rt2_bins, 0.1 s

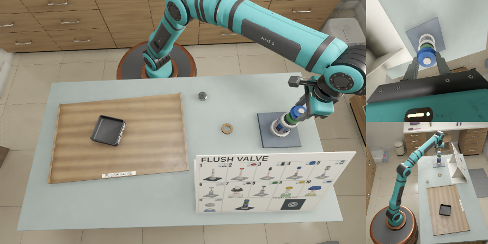R 868 96 1069, -1 0 -100, -71 70 0, 42. Base. Camera 868 -363 1688, -31 20 -93, 61 80 -3

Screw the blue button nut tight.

0 128 128 128 130 127 92 182 128 128 128
